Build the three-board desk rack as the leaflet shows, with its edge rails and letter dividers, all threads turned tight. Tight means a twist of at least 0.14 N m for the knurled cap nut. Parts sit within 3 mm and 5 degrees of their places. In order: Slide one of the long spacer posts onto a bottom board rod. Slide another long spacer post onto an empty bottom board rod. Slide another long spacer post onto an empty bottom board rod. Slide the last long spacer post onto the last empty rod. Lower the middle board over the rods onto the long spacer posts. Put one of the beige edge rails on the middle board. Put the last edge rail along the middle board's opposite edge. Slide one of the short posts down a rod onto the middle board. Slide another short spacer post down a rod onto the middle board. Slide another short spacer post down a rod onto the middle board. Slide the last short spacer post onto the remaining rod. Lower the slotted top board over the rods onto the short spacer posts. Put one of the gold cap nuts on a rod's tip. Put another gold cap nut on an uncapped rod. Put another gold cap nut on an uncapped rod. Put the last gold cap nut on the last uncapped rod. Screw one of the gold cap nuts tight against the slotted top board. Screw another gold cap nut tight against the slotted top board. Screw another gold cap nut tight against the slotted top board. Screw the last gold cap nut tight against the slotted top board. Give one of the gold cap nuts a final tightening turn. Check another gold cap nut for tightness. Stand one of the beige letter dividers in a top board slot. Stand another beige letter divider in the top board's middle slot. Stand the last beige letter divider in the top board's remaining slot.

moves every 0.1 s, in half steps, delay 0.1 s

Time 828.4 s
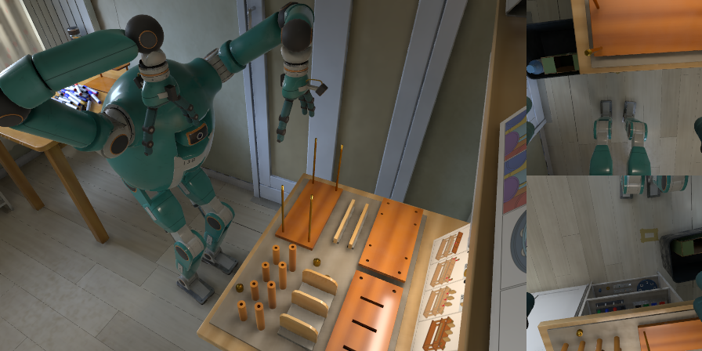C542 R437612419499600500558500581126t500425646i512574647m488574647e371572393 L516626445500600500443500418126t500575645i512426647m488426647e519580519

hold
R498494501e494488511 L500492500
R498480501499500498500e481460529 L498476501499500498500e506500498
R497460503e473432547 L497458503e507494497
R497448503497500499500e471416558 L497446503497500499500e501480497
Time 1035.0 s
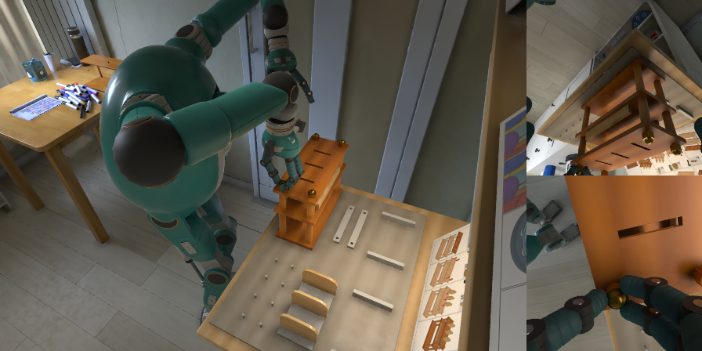C542 R503634397500600498563499422008t500487645i512512646m488512646e457565339 L511624472510587451599497515126t500575645i512426647m488426647e495566574

R504502499501622504500
R503502497501622504500e500492500
R501502497501622502500
R501500497501622502500
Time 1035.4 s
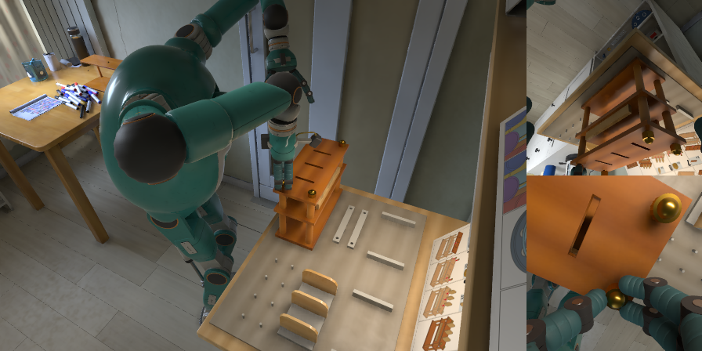C542 R503634397498600500479499402008t500486645i512512646m488511646e457565339 L511624472509587451599498515126t500575645i512426647m488426647e495566574

R502500495501622502500e496496500
R502502495501622502500
R500502496501622502500
R500502496501620502500e496496500
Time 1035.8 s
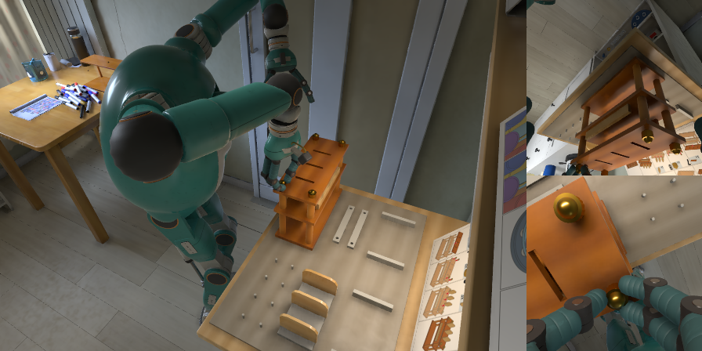C542 R504634396499600501410499455008t500486645i512512645m488511646e456564339 L511624472509587451599498515126t500575645i512426647m488426647e495566574

R500500496501622502500
R499500496501620502500
R499502496501620504500e494496500 Le502502499
R499500496501622504500
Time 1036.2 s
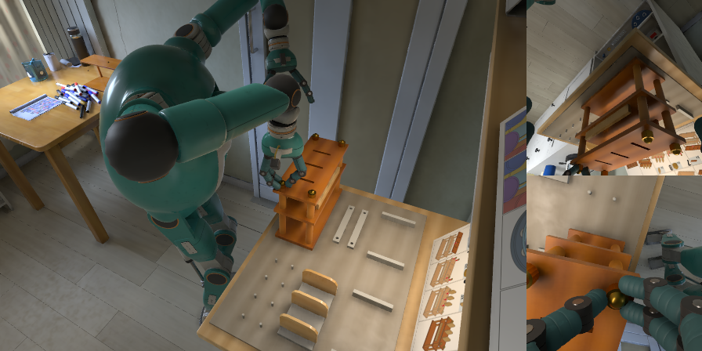C542 R504634396500600502409499542008t500486645i512512646m488512646e454563339 L511624472509587451599498515126t500575645i512426647m488426647e495566574

R497500499501622502500
R497500499501622502500
R497500499501622502500e494492502
R497502499501622504500 Le504506500
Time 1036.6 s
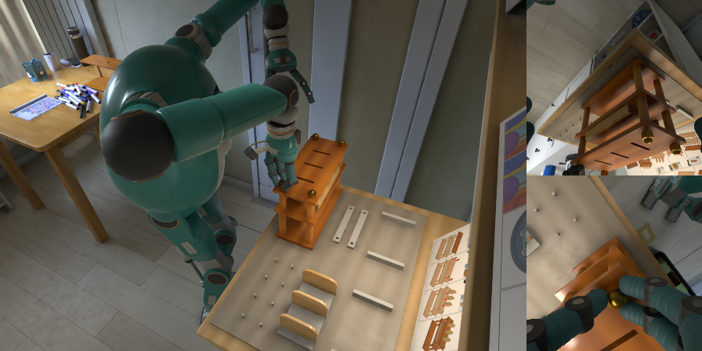C542 R503634395501600501476499597008t500487645i512512646m488512646e453563339 L511624472509587451599498515126t500575645i512426647m488426647e495566574

R498500501501612502500e495490504
R498502501501572502500
R500498500500526500500
hold
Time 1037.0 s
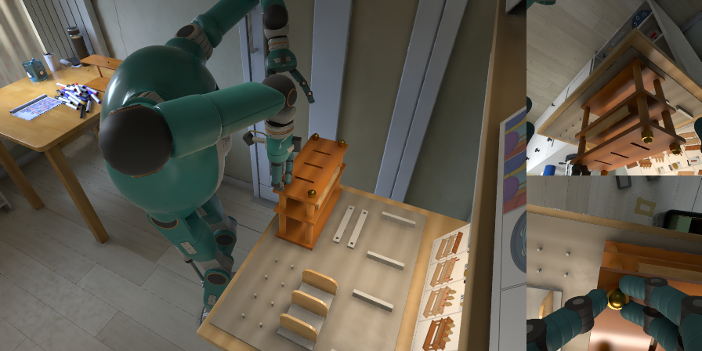C542 R503634395502600501529499596008t500487645i512512646m488512646e453561339 L511624472510587451599498515126t500575645i512426647m488426647e495566574

hold
R500500500500494500500t500505498i500496499m500496499
R500500500500486500500t500500499i500499500m500499500
R500500500500478500500t500498500i500502500m500502500
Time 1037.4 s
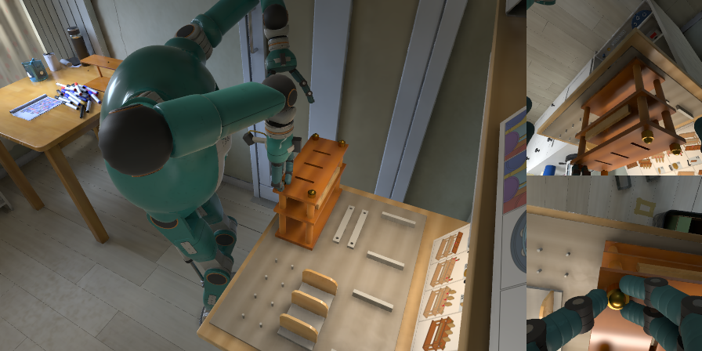C542 R503634395502600501525499597009t500486645i512513646m488512646e453562339 L511624472509587451599498515126t500575645i512426647m488426647e495566574

R500498500500468500500t500497500i500503500m500503500
R502494499499450498500t500497500i500504500m500504500
R502488499499432498500t500494500i500506500m500507500
R503478501499412498500i500505500
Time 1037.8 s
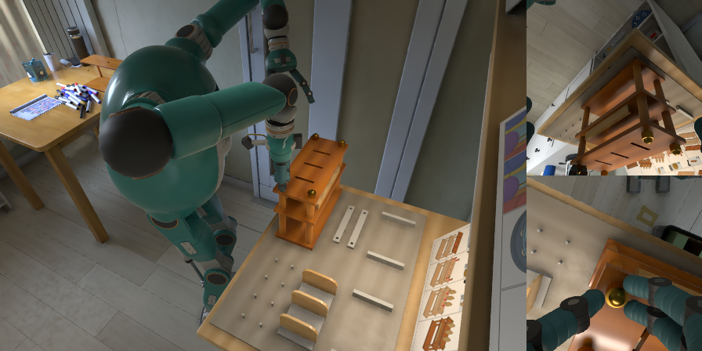C542 R503633395501600501489499599017t500482645i512517646m488517646e453562339 L511624472509587451599498515126t500575645i512426647m488426647e495566574

R503468501499396498500e497494503
R503460501499392498500e497492503
R503458501499400498500e497492503
R500474500500440500500
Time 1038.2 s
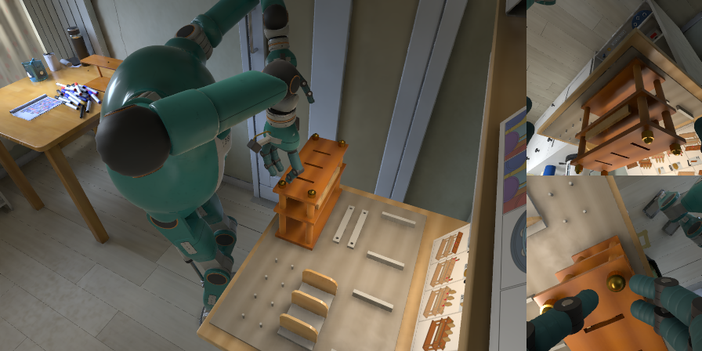C542 R504625396500600502424499565025t500479645i512520646m488521646e452561339 L511624472509587451599498515126t500575645i512426647m488426647e495566574

R500492500500478500500i500501500
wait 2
Rt500499501i500501501
Rt500492504i500508503m500508503
Rt500479505i500524505m500524505
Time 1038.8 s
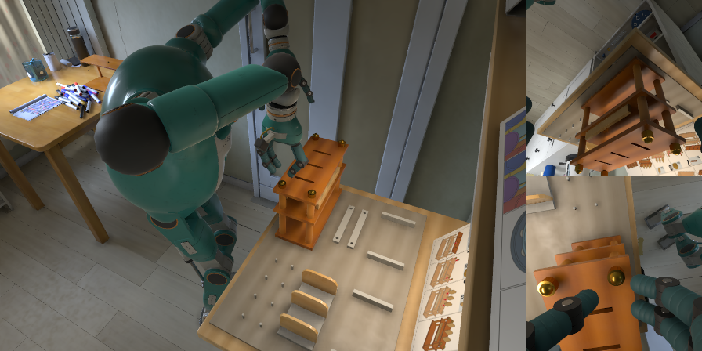C542 R504624396500600502418499557026t500478645i512522647m488521646e452561339 L511624472509587451599498515126t500575645i512426647m488426647e495567574

Rt500459503i500536503m500540503
Rt500454497i500544497m500540498
Rt500467495i500532495m500532495
Rt500483495
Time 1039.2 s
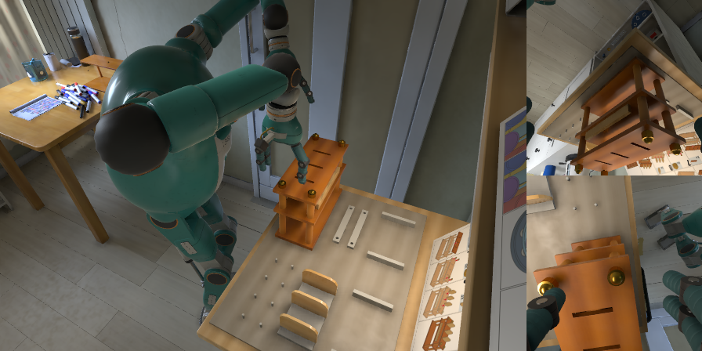C542 R504624396500600502418499558110t500435649i512562650m488561650e452561339 L511624472509587451599498515126t500575645i512426647m488426647e495567574

Ri500507498
hold
R500500500500494500500t500504500i500496500m500497500 L501506497t500496500i500504500m500504500
R500500500500470500500t500513500i500488500m500488500 L503530490495494498500t500488500i500512500m500512500
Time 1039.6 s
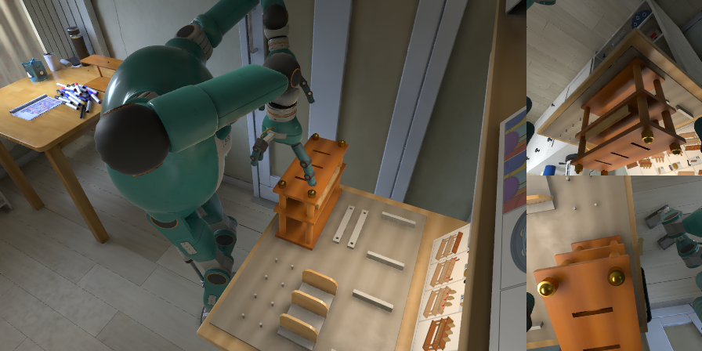C542 R504624396500600502418499557126t500425645i512574647m488573647e452561339 L511624472509587451599498515126t500575645i512426647m488426647e496567574

R501502502500444500500 L504552483490488497500t500488500i500512500m500512500
R501502502499422498500t500510499i500490499m500490499 L501540487491490499500t500490500i500511500m500511500
R501502502499410498500t500507499i500489499m500490499 L500514496t500493500i500511500m500511500
R498502501499406498500t500506500i500489500m500489500 Lt500494500i500511500m500511500
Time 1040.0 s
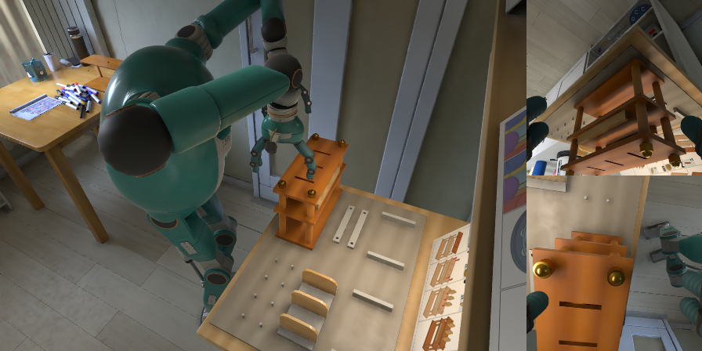C542 R504624396499600502401499516104t500439645i512560647m488560647e454562339 L512632469513584448598498521104t500562646i512440647m488440647e498570573

R499502503499406498500t500505500i500488500m500488500e505498502 Lt500495500i500511500m500511500
R499502503499406498500t500506500i500487497m500488498 Lt500494500i500511500m500511500
R501502502499404498500t500507500i500488493m500488494 Lt500493500i500511500m500511500
R500504500499406498500t500508500i500487487m500487488 Lt500492500i500511500m500511500
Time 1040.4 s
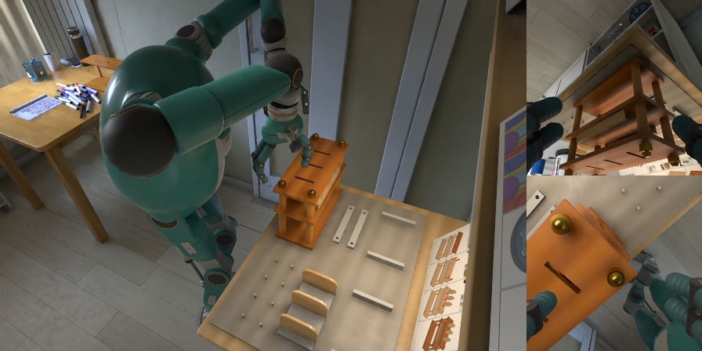C542 R503624396498600501414499448082t500446645i512544645m488545646e455562340 L511631469514584448598497521084t500555646i512454647m488454647e497570573

R498502501499406498500t500509499i500488487m500487486 Lt500491500i500512500m500512500
R496502501499406498500t500509495i500489491m500489490e501502502 Lt500491500i500512500m500512500
R496502501499404498500t500509492i500490496m500490495 Lt500491500i500512500m500512500
R498500501499404498500t500510488i500491498m500491498 Lt500492500i500512500m500512500
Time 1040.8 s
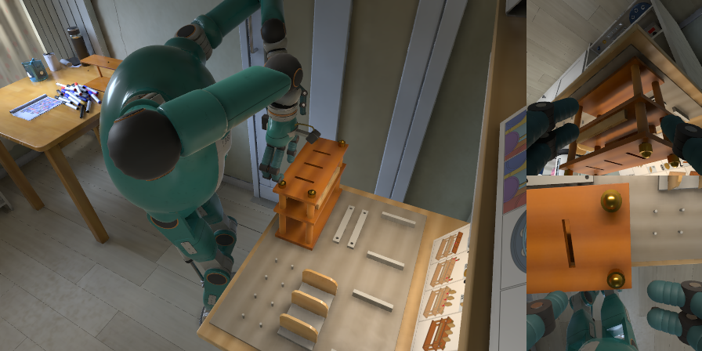C542 R503625397498600499467499405055t500457643i512529631m488529632e456563339 L511632469513584448598498521060t500544646i512467647m488467647e498570573

R497500499499404498500t500512488i500494499m500494499e497502499 Lt500489500i500513500m500513500
R497502499500406500500t500510492i500495500m500495500 Lt500488500i500513500m500513500
R497502499499406498500t500508496 Lt500488499i500506499m500506499
R499504498499406498500t500506499m500497500 Lt500487499i500506499m500506499
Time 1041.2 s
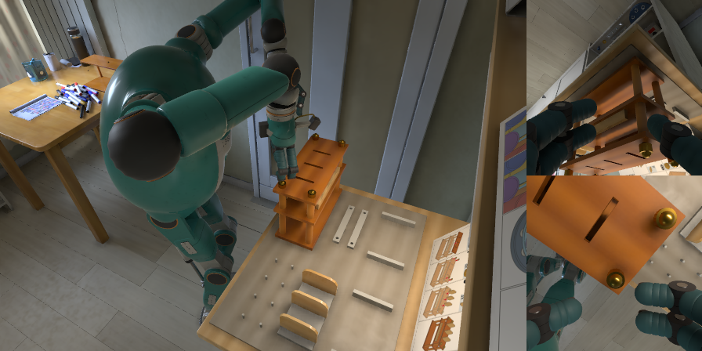C542 R503625396499600498537499407034t500470630i512521630m488522631e456564339 L511631469514584448598497521033t500532646i512481647m488481647e498570573

R499502498499404498500t500505500e497504497 Lt500487500
R499502498500404500500m500499500 Lt500491500i500500501m500500501
R499504498500404500500t500505499i500498499m500498499 Lt500494498i500507499m500507499
R499524498499406498500t500501500i500499500m500499500 Lt500497500i500501500m500501500
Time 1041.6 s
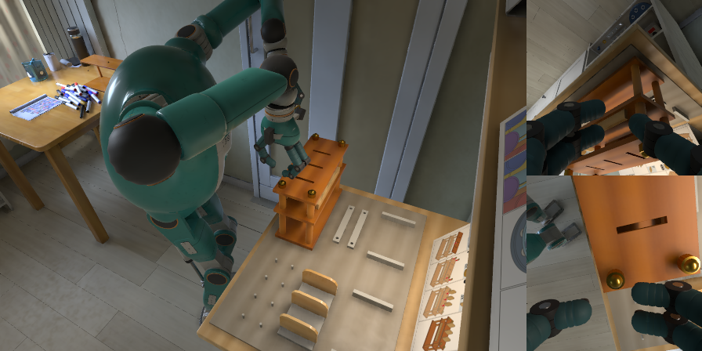C542 R502626396500600498588499453027t500476630i512520631m488520631e455565338 L511631469514584448598497521017t500519646i512484647m488484647e497570573

R499542498499406498500t500503499i500497499m500497499e499510492 Lt500493498i500505498m500505498
R499550498499406498500t500501500i500501500m500501500e500510496 Lt500486495i500509496m500509496
R501550497499404498500i500501500e502512495 Lt500499500i500501500m500501500
R499542498499406498500 Lt500504502i500496502m500496502
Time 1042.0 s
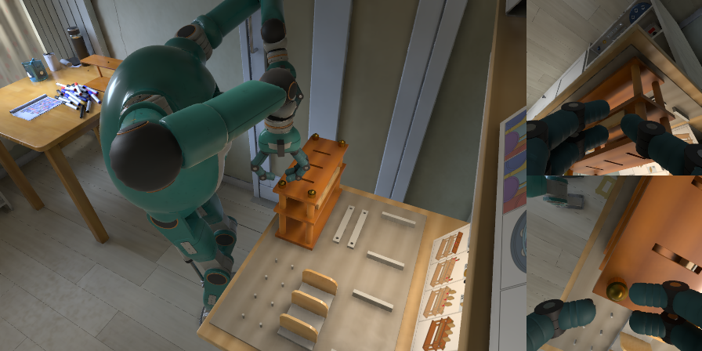C542 R502634396501600499598499521023t500479629i512519630m488519630e456568337 L511632469513584448598497521000t500509642i512492644m488492644e498570573

R499528498499412498500
R500512500500444500500
R500504500500478500500
Rt500500501
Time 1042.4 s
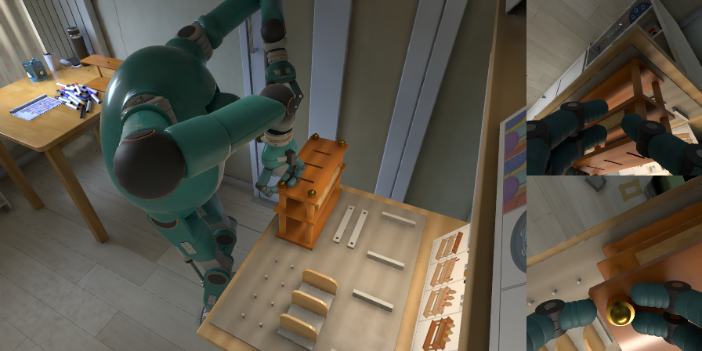C542 R503639395502600500575499566024t500479629i512520630m488520630e456570337 L511631469514584448598497521011t500515645i512486647m488486647e498570573

hold
Rt500504501i500497501m500496501 L501504497
R500500500501504502500i500496501 L501520491497496497500
R500496500501506504500t500504501i500496501m500495501 L502536484492492497500
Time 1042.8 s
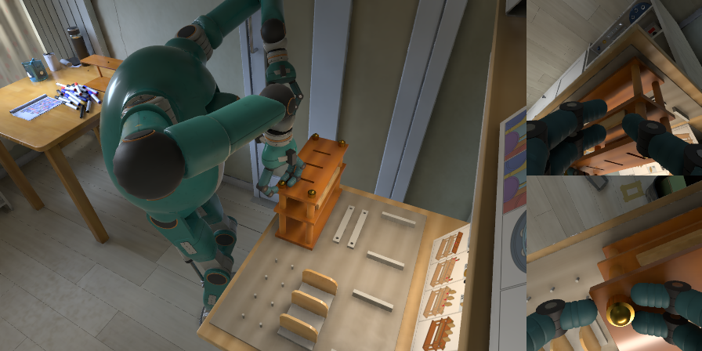C542 R503639396502600500575499567021t500481629i512519630m488518631e456570337 L512632469514584447598497522012t500515645i512486647m488486647e499571573

R500498500501508504500t500503500i500495500m500495500 L501546480490490497500e518522487
R500498500501510502500t500503500 L501546480490490497500
R500498500500516500500t500500499i500498499m500498499 L501542476490490497500
R500500500500528500500t500503497i500496497m500496497 L501542474490490497500
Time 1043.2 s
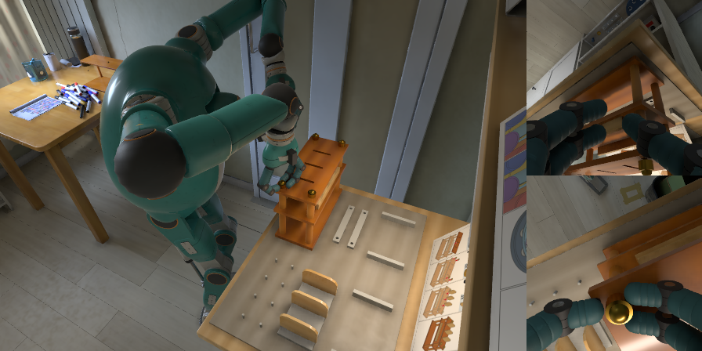C542 R503639396500600500579500562013t500485630i512515631m488514631e456569337 L512642465520580443596497529012t500515645i512486647m488486647e503577569

R498500501501562502500t500507495i500493495m500492495 L499540470490490497500
R498500501501596502500t500505497i500494497m500494497 L500540468490490497500
R498500501501614502500t500505498i500494498m500493498e499492503 L500536466492490497500e528552468
R499498503501618502500 L499534464492490497500e525550465
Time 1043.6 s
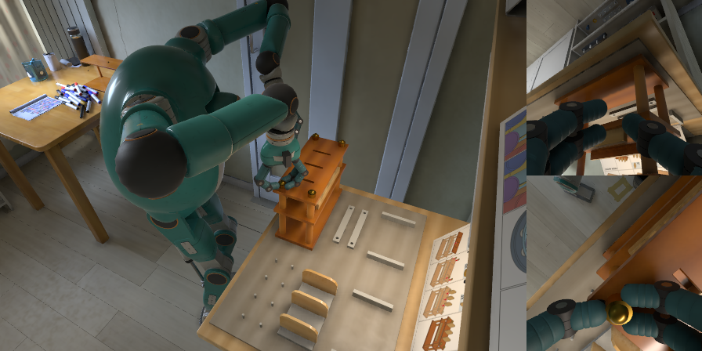C542 R503639396500600500599500514009t500487627i512513629m488512630e457569337 L513650458525576440593497536012t500515645i512486647m488486647e510589564

R499498503501620502500 L498532462492490497500e522558464
R499500503501620502500t500504499m500495498 L498532460492490497500e519574465
R499500503501618502500t500503499i500496498m500496498 L497528458491492499500e515584466
R501500502501618502500t500502500i500497499m500497499 L497524458491492499500e510586464
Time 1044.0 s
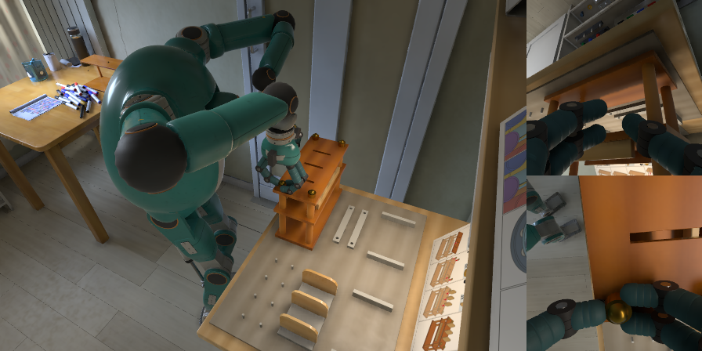C542 R503639396500600500573500432008t500486628i512512630m488511630e457567338 L512657450531572438591497542012t500515645i512486647m488486647e514604556

R500500500501618502500m500498499 L497522458492492497500e505586462
R500500500501618502500t500501500i500498500 L498522456494492496500e497586458
R500500500501618502500m500499499 L497522454493492498500e492584458
R500500500501618502500t500501500m500499500 L497522454493492498500e486582458
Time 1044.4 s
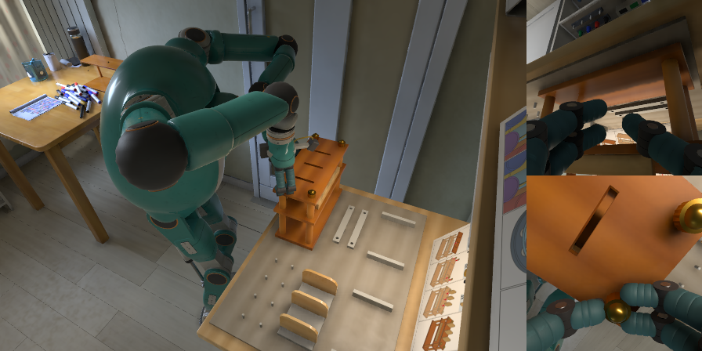C542 R503639397500600500495500400009t500486629i512512631m488512631e457567338 L512662440536568436588498548012t500515645i512486647m488486647e514622547

R502500499501618502500t500501500i500499500 L496522456493492498500e484578459
R502500499501618502500m500499500 L497520458494492496500e484560459
R500502500501618502500t500501499 L498520462495494498500e488542462
R500500500501618502500 L502516465495496498500e486540469
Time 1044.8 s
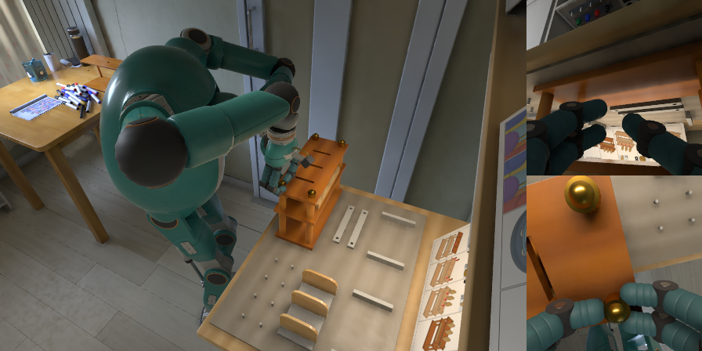C542 R503639397500600500421500439010t500485629i512512631m488512631e457566339 L512666431541564435585499552012t500515645i512486647m488486647e511634539

R501502497501618502500t500500499 L503518469496496500500e481548473
R501500497501620502500 L503518469497496499500e483540472
R499500498501620502500t500501500 L504512473
R499500498501620502500 L507512478
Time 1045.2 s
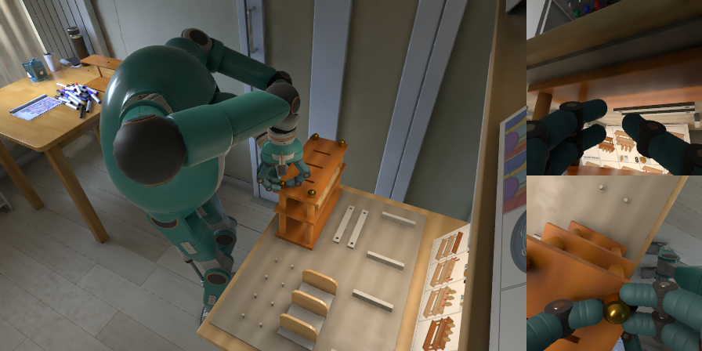C542 R503639396500600500402500522011t500484629i512512631m488512631e457565339 L513670424543562435584500555012t500515645i512486647m488486647e508642533

R499500498501618502500 L506512483498500501500
R499500498501618502500e498494501 L506510483
R499500498501618504500 L507508484
R499500498501618504500 L507508484
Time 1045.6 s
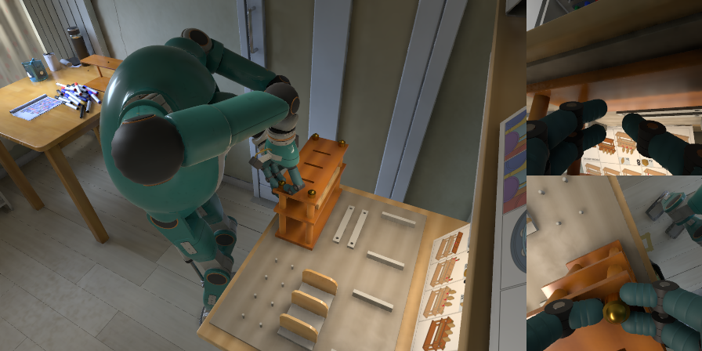C542 R503639396500600500454500589011t500484629i512512631m488512631e456564339 L514672420543562434584500555012t500515645i512486647m488486647e507643530

R497500499501618502500e498494501 L506510487
R497500499501610502500i500500499 L506506487
R497500499501568502500m500499499 L503504492
R499500498500526500500
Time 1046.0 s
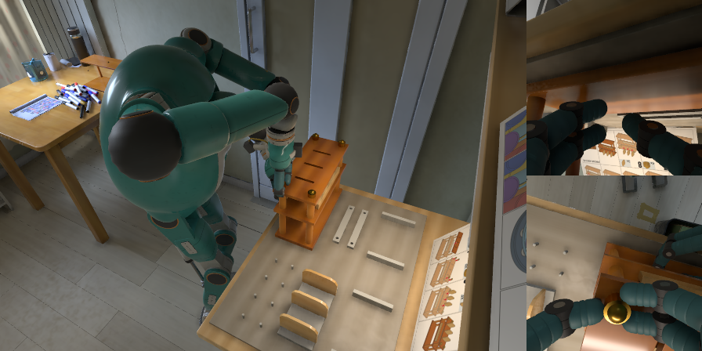C542 R503639396500600500533500594011t500485629i512512631m488513632e456564339 L515674417543562434584500555012t500515645i512486647m488486647e507643528

R500500500
R500500500500500500500t500502499i500499500m500497499
Rt500501499m500498499
R500500500500494500500m500499500 L500502500
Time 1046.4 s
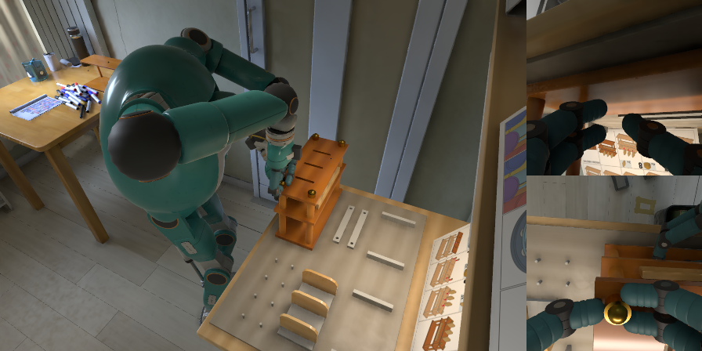C542 R503639396500600500537500593011t500485629i512513631m488513631e456564339 L515674417543562434584500555012t500515645i512486647m488486647e506643528

R500500500500482500500t500499500i500501500m500501500 L500506500
R502500499500446500500t500497500i500503500m500503500 L500508500
R502500499499410498500t500496500i500504500m500504500e500500500 L500508500e506502498
R502498499499390498500t500495500i500505500m500505500 L499508498e516484496
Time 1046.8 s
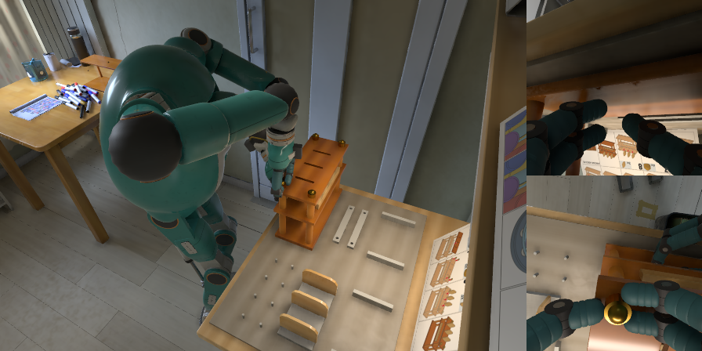C542 R503639396500600500510500600014t500483629i512514631m488515631e456564339 L516675417543562434584500555012t500515645i512486647m488486647e507644528

R503498501499388498500i500505499m500505499 L500508500e521468494
R503498501499386498500 Le516470496
R503502501499388498500i500502500
R501500502499388498500m500501500
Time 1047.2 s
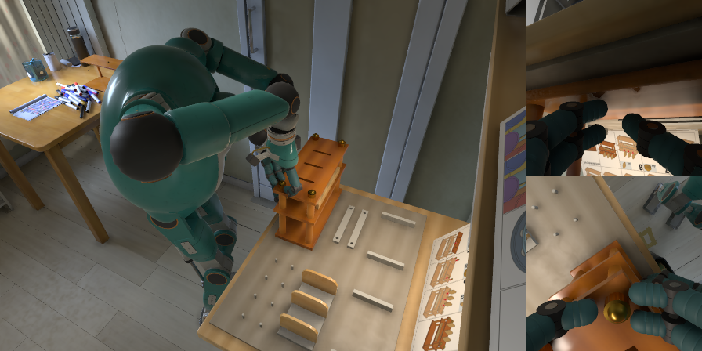C542 R503639396500600500433500574023t500479629i512519630m488520631e457565339 L515676417543561434584500555012t500515645i512486646m488486647e510639528

R500500500499388498500m500499500
R501500502499388498500m500499500e501502497 Li500499500
R501500502499386498500
R501500502499388498500
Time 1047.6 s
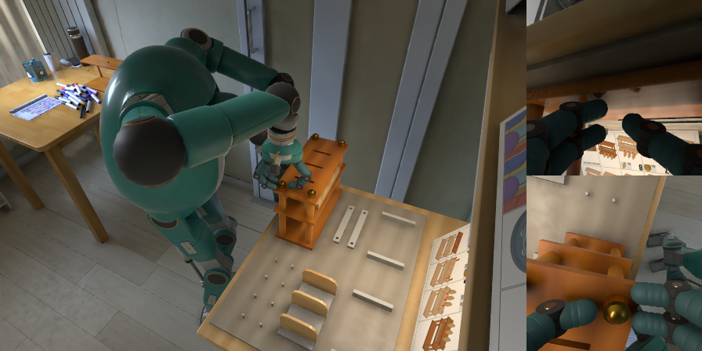C542 R504639396500600500400500501024t500479629i512520631m488520630e457566339 L516676417543562434584500555012t500515645i512486646m488486647e510639528

R499500503499388498500e502502499
R499500503501386497500 Li500499501
R499500503501388497500
R498500501499388498500e499502498
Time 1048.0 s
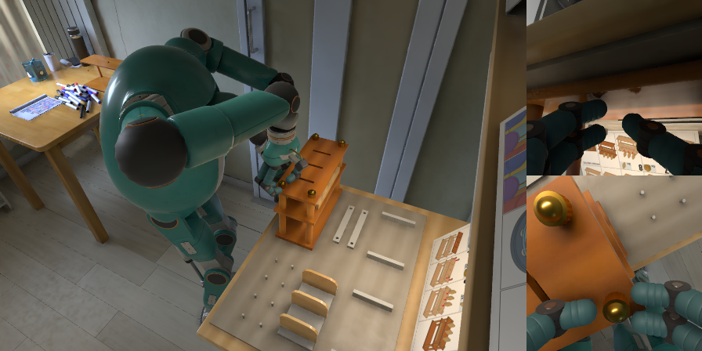C542 R503639397500600501432500426024t500479629i512520631m488519630e457567338 L516676417543562434584500555012t500515645i512486646m488486647e510639528

R497500499499388498500
R497500499499386498500
R497500499499388498500
R499500498499386498500e497498497
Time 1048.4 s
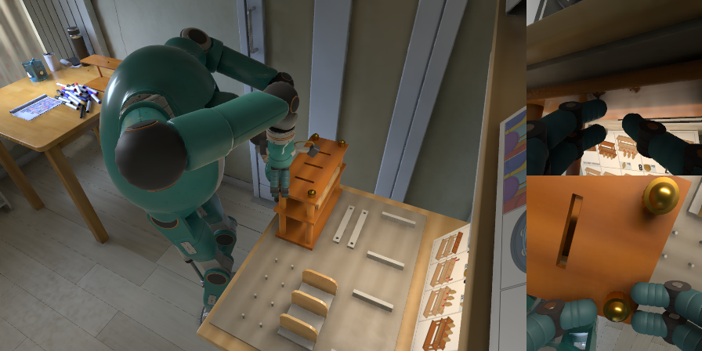C542 R503639397500600500508500400024t500479629i512520631m488519630e457568338 L516676417543562434584500555012t500515645i512486647m488486647e510639528

R499500498499386498500
R499500498499386498500
R499500498499388498500
R499500498499386498500
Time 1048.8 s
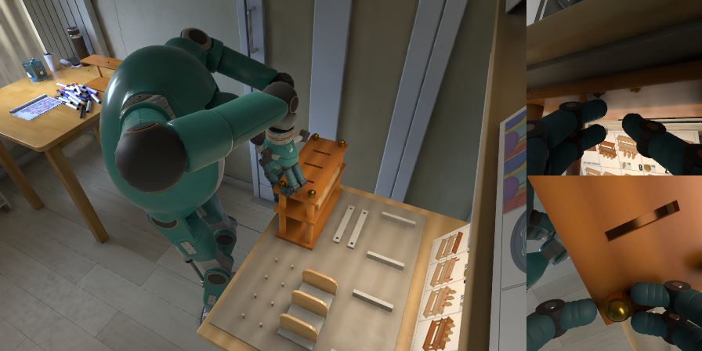C542 R502639396500600500580500440024t500479629i512520631m488519630e457569337 L516676417543562434584501555012t500515645i512486647m488486647e510639528

R499500498499386498500e497500497
R501500497499388498500
R501500497499388498500
R501500497499388498500
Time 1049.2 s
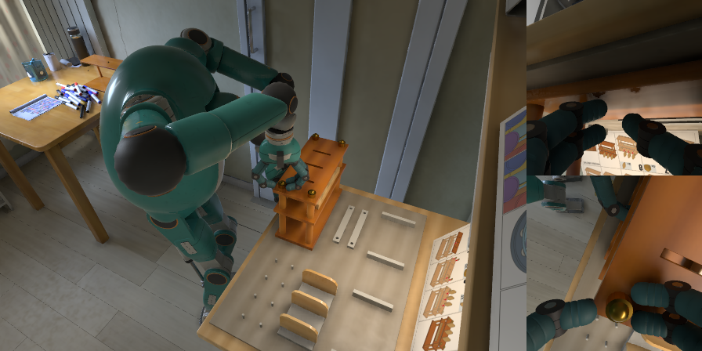C542 R502639396500600500598500518024t500479629i512520631m488519630e457569337 L516676417543562434584501555012t500515645i512486647m488486647e510639528

R501500497499394498500e497500499
R501500497500434500500
R502500499500476500500
Li500499501
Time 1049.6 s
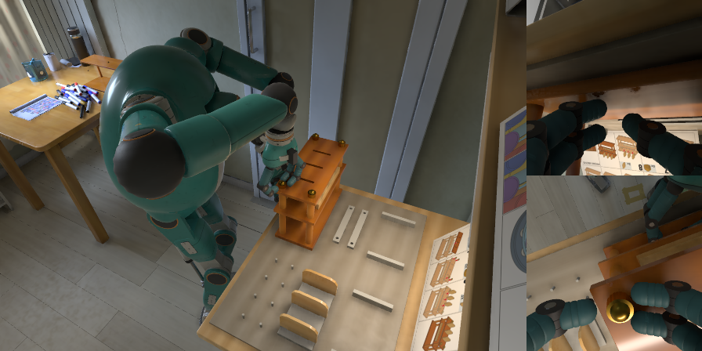C542 R503639395500600500570500571024t500479629i512520631m488519630e456570337 L516676417543562434584500555012t500515645i512486647m488486647e510639528

R500500500500500500500
Rt500504500i500496500m500496500
R500500500500502500500t500505500i500495500m500495500 L500506500e512480493
R503500501500504500500i500495500m500495500 L500508500e521460488
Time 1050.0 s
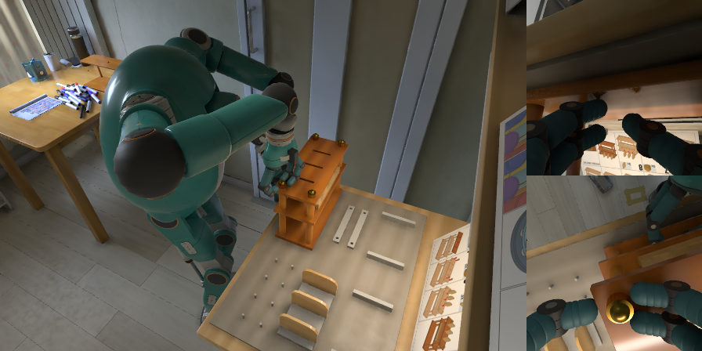C542 R502639396500600500570500571018t500482629i512517631m488517630e456570337 L515676417543561434584501555012t500515645i512486647m488486647e511637527

R502500499500506500500t500503500i500495500m500496500 Li500498501e515470490
R500500500500510500500t500503500
R500500500500516500500t500499500i500499499m500499500 Li500497501
R500500500500528500500t500501498i500497498m500497498
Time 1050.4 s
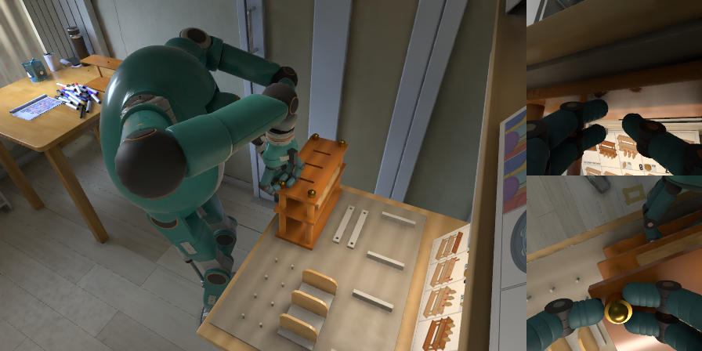C542 R503639396500600500575500566012t500485629i512514631m488514631e457570337 L515676417543561434584501555011t500515645i512487646m488486647e513633526

R500500500501562502500t500504497i500495497m500495497
R498500501501598502500e501494504 Li500497501
R498500501501616502500t500503499i500497498m500496498
R498500501501620502500i500497498 Li500497501
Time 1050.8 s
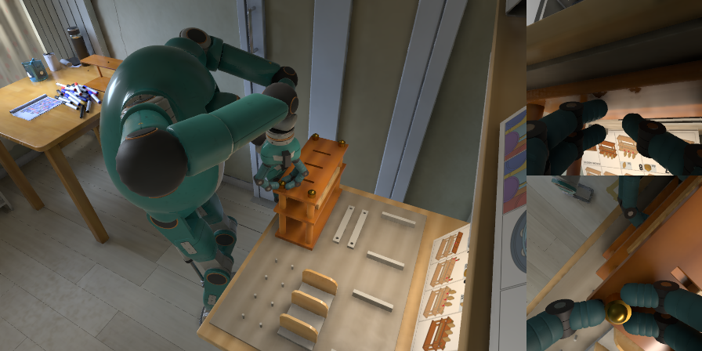C542 R503639396500600500600500509010t500486628i512513630m488513630e457569337 L516676417543561434584501555012t500515645i512486646m488486647e513633526

R498498501501622502500t500505498i500494498m500493498e501496502
R499498503501622502500
R501500502503620501500e499492503
R500500500503620501500t500504499m500495498 Li500497502
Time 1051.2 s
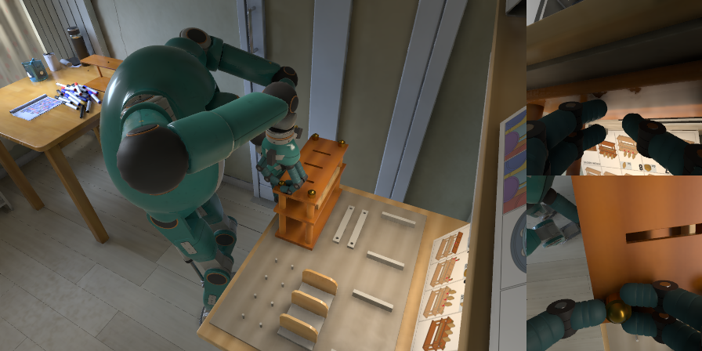C542 R503639397500600500570500429009t500486628i512512631m488512630e457568338 L516676417543561434584501555012t500515645i512486646m488486647e513633526

R500500500501622502500t500503499i500496498m500497498
R501500502501620502500t500502500i500497499m500497499
R503500501501622502500t500501499i500498499m500498499e501492502
R502500499501620502500
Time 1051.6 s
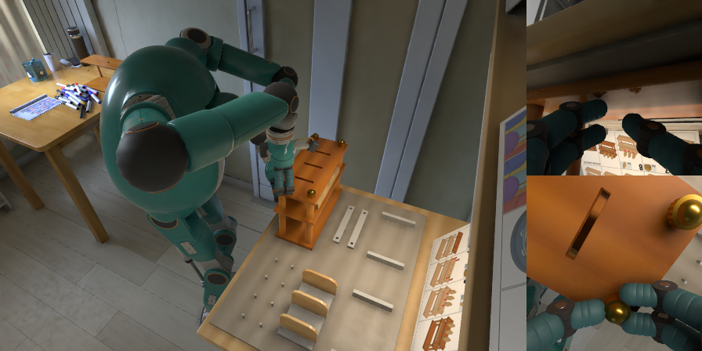C542 R503639397500600500488500401009t500486629i512512631m488512631e457567338 L515676417543561434584501555012t500515645i512486646m488486647e513633526

R502500499501620502500t500500499m500499499 Li500496502
R502500499501620502500t500501500i500499499e501492504
R502500499501620502500t500501500
R502500499501620502500
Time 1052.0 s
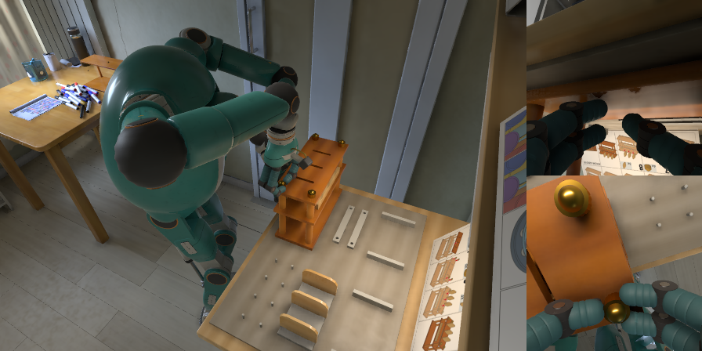C542 R503639396500600500416500446010t500485629i512512631m488512631e457566339 L515676417543561434584500555012t500515645i512486647m488486647e513633526

R502500499501620502500
R502500499501620502500t500502499i500498499m500498499e501492502
R502500499501622502500
R501500497501622502500
